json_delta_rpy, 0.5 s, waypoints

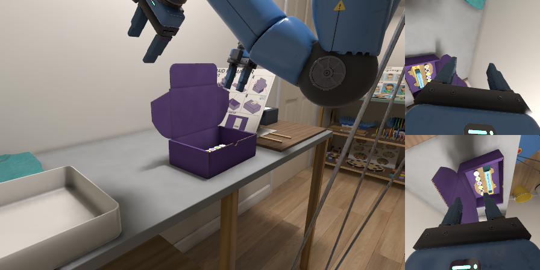R 485 -120 230, 13 32 -94, -98 16 -9, 50. L 494 237 349, 74 0 -68, 68 -1 74, 70. Base. Camera -21 600 311, 64 -71 -28, -74 -67 0

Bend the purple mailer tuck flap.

{"right": {"position": {"x": 47.7, "y": -71.2, "z": -3.3}, "rotation": {"roll": 11.3, "pitch": -0.2, "yaw": -10.4}}, "left": {"position": {"x": 9.3, "y": -113.5, "z": -7.2}, "rotation": {"roll": -0.4, "pitch": 4.1, "yaw": -0.3}}, "base": {"forward": 0.1, "left": 0.4, "turn_left": 0.0}}
